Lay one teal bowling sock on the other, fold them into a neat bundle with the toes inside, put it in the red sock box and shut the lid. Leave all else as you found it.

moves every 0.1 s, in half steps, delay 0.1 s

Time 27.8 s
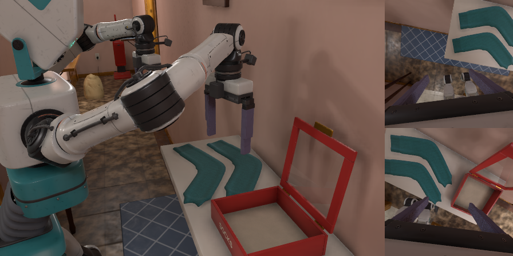C523 R521595439500600500556500417128e485543376 L459594528500600500556500417128e395540565

hold
R500494500 L500494500
R500480500e500482500 L500480500e500482500
R500464500e500464500 L500464500e500464500
R500454500e500456500 L500456500e500456500
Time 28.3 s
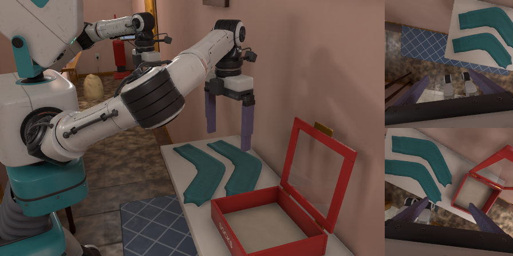C523 R521590439500600500556500417128e484539376 L459590528500600500556500417128e395536565

R500456500e500458500 L500456500e500458500
R500464500e500460500 L500462500e500460500
R500478500e500470498 L500478500e500472502
hold
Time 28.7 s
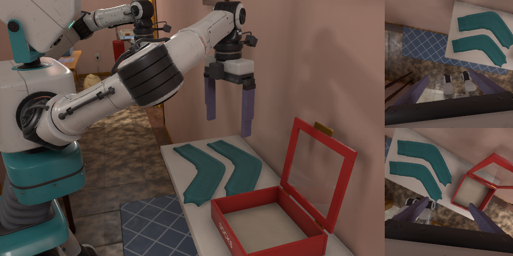C523 R521582439500600500556500417128e484531376 L459582528500600500556500417128e395527565

hold
hold
hold
hold
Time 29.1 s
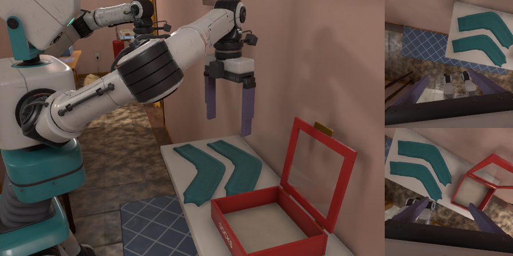C523 R521582439500600500556500417128e485531376 L459582528500600500556500417128e395527565

B501500497
B506500485
B513500469
R502502498 L504500498 B519499453
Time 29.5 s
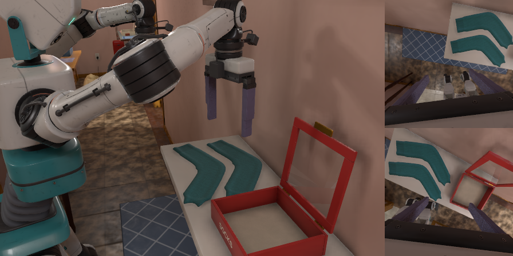C523 R522582434500600500552500415128e483531372 L464582525500600500552500415128e402527565

B523499442
R500500496 B526498436
B526498436
B524499441
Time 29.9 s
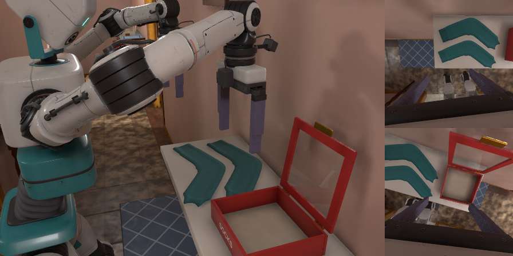C523 R526582412500600500535500406128e476531359 L487582513500600500535500406128e433527564

R500500500 B520499450
B514499464
R500500502 B508500481
L498500502
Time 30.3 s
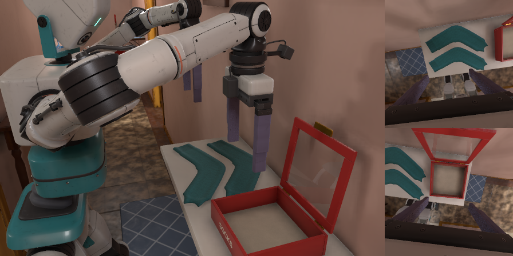C523 R527582399500600500524500403128e470531352 L499582503500600500524500403128e451527560

R500498504 L498500504
R500498502
hold
hold
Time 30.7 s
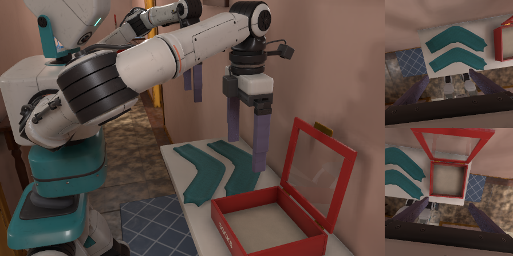C523 R527582400500600500524500403128e470531353 L498582504500600500525500403128e451527561

hold
hold
R501514526500510500460 L511516515500494500460
R503530556500520500460 L524532531500488500460
R506542576500524500460 L534542546500486500460
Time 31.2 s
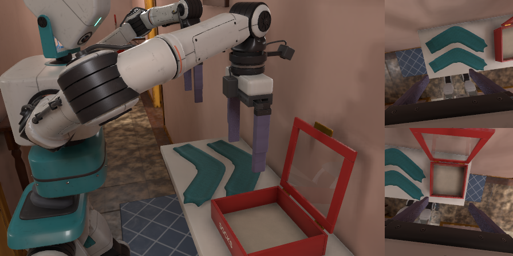C523 R527584403500600500519500402128e473530355 L500584506500600500527500404128e451529562

R506546582500528500500 L535546550500484500500
R506546584502530500460e533486550 L536548548500482500460
R506546586502528500460e533486554 L538548548500482500460
R506548586500528498460e535492558 L537548550500482500460
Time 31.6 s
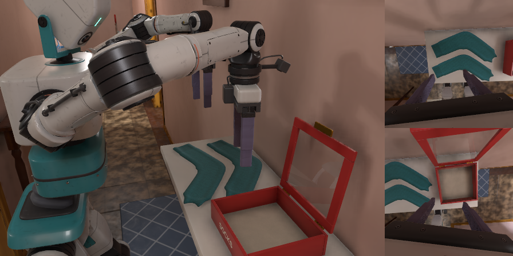C523 R528594422500600500498500400073e481527367 L508594517499600500539500408073e452535566

R506548584502530498466e533496560 L537546550500482498467
R506546584502530500500 L537546550500482498500
R506544584502528500500 L538546548500484498500
R504540576502526500500 L534542544502486500500
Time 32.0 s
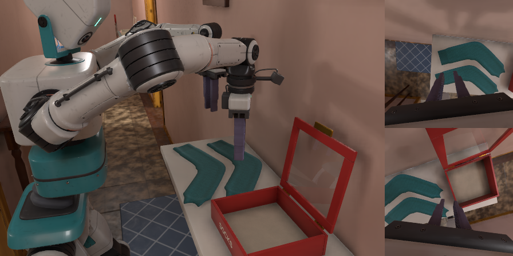C523 R529605441500600499476499403029e488527382 L516605528500600499552500414029e453541568

R503534560502522500500 L526534535502488500500
R502520534502512498500 L515518519500492498500
L504506506
hold
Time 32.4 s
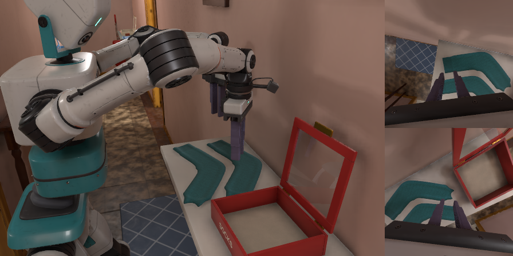C523 R530611452500600500463500407029e491529389 L521611534500600500558500419029e454544568

R500498498500500500500
hold
R500504500 L500504500
R500528500 L500528500
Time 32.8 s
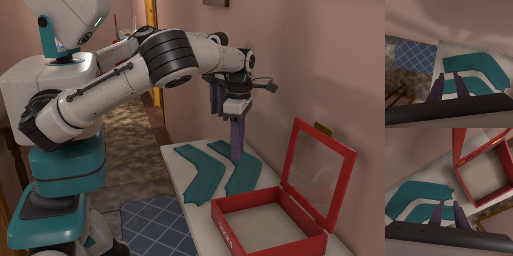C523 R529611451500600500463500407029e491529389 L521611534500600500558500419029e454544568

R502558502e512518507 L500558502
R502582504e515526513 L500584504
R500596506e519538513 L500596504
R500594504500498500500e524556505 L500594504500498500500
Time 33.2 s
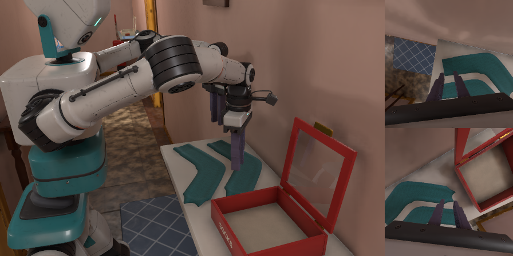C523 R530622452500600500463500407029e493532390 L521622534500600500558500418029e454549570

R502584502e520554501 L500582504
R502564500e514540503 L500564502
R500544502e508524504 L500544500
R500522502 L500522500
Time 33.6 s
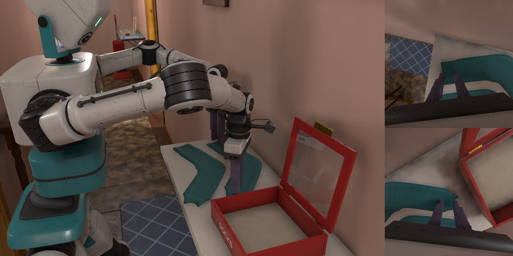C523 R530640452499600500464499407029e498543392 L521640535500600500559500419029e456557570

hold
hold
hold
R502504504500500500490 L504504496500500500490
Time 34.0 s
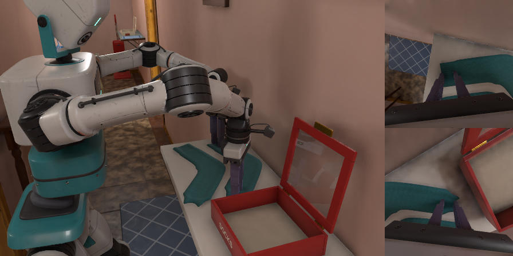C523 R530643453500600500464500407029e498544392 L521643535500600500559500419029e456559570

R503504510500500500490 L507504490500500500490
R505504514500500500490 L509504486500500500490
R505504514 L509504486
R502506508498500502490 L504504492500500500490
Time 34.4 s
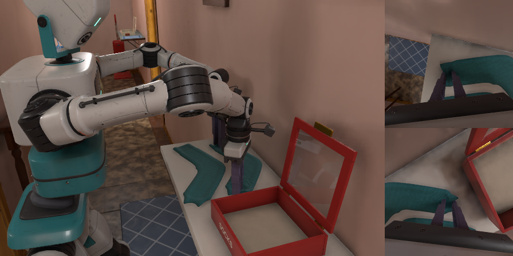C523 R531643455501600500464501407018e499545394 L522643533500600500559500419020e458559568

R500504502500500502491 L502504496498500500490
R500504500500500500491 L500504498498500502490
R500506498500500500497
L500504498500500500497
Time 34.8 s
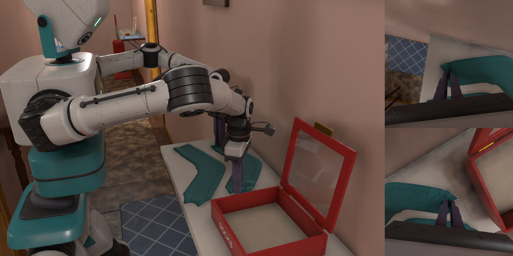C523 R531643456501600501464501407003e499545395 L522643533500600500559500419009e458559567

hold
R500504498498500502500
hold
hold
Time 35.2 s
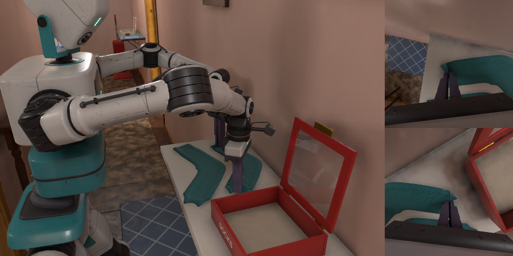C523 R531643456500600500464500407003e499545395 L523643533500600500559500419005e458559567

hold
R500484498 L500484500
R500464498 L500462500
R498446498 L498444498e496464500
R496436498 L496436498e496464500
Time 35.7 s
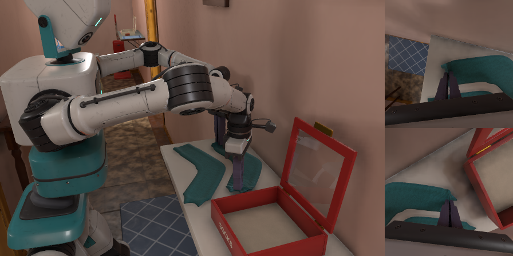C523 R531638456500600500464500407003e498542393 L523638533500600500559500419005e457555568

R492432496 L490434495e492466504
R488432493 L484434493
R482432491500498500500 L478430491
R479432489 L475432489500498502500
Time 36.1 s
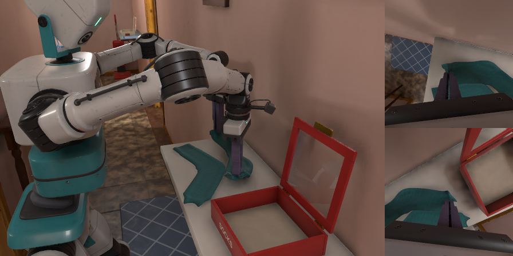C523 R529623454500600500464500407003e494535390 L520623531500600500559500419005e454547569

R481442489 L477442489
R484456491e485474489 L482454493
R492476496 L490476495
L496492498
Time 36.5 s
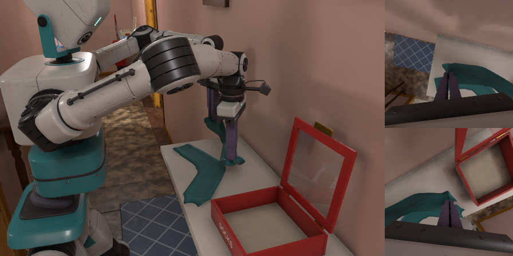C523 R525612453500600500465500406003e491530387 L516612529500600500560500420005e452543570

R500500500
R500500500500498500500
hold
hold
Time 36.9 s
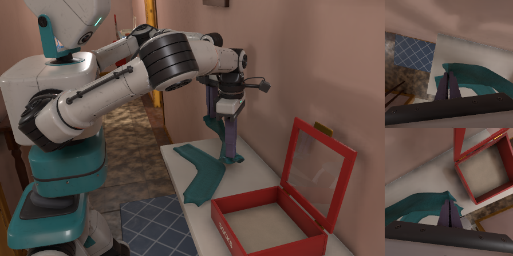C523 R525611452500600500466500406003e491529386 L515611529500600500560500420005e452543570

hold
R482522499 L482522499
R464542496 L464542496
R456550494 L454552496
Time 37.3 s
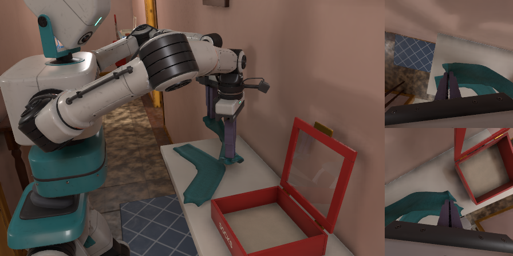C523 R522614452500600500466500406003e491530385 L513614529499600500559500420005e450544572

R454552494 L452552494
R450554493 L452554494
R450554493e502508496 L452554496500498500500e481512521
R452554494e502508500 L452554494
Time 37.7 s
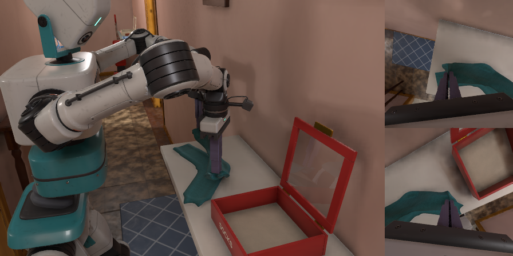C523 R512626451500600500466500406003e492533383 L502626527500600500560500420005e446548578

R452554496e506512504 L452552494500500500500
R454552496e508512504 L454552496
R460544494 L460544496
R476526497 L476526497
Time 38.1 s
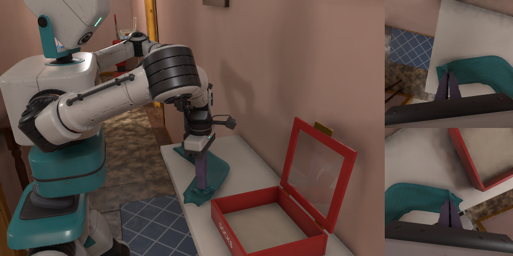C523 R502637449500600500466500406003e493535383 L492637526500600500560500420005e443551581

hold
hold
L500500500
R500500500500500500538 L500500500500500500536
R498500494 L496500504
